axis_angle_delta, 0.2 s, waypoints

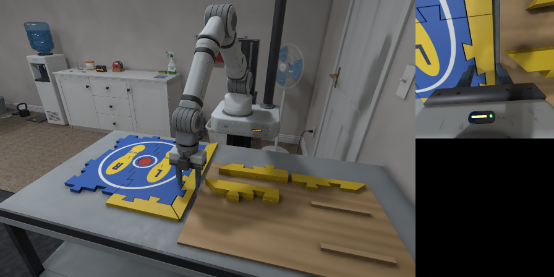R 627 -74 32, -1 -1 -100, 1 100 -1, 52. Base. Camera 1198 147 502, -86 -24 -45, -27 96 0

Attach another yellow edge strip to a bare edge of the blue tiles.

position: -0.2 0.6 2.5; rotation: 0.00 0.02 -1.00 1.0
base: 0.0 0.0 0.0
